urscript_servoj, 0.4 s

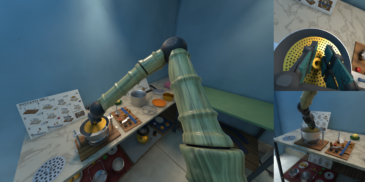R joints 133 26 41 123 63 40 94, 728 -34 179, 59 17 -79, 27 -96 0, 20. Torso joints 574. Camera 130 -48 673, 77 -46 -45, -51 -86 0
servoj([2.3295, 0.4469, 0.7233, 2.1485, 1.0939, 0.6957, 1.6390])
rq_move(210)
set_torso([0.574])

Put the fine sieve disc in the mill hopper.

servoj([2.3218, 0.4447, 0.7248, 2.1497, 1.0846, 0.6994, 1.6479])
rq_move(255)
